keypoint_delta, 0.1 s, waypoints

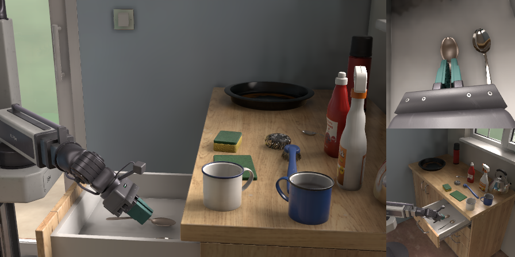R -122 583 1102, 74 67 -8, -10 -1 -99, 7. Base. Camera 1382, 0 31 95, 100 0 0

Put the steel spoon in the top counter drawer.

R508505499486514495487514509 B500500500
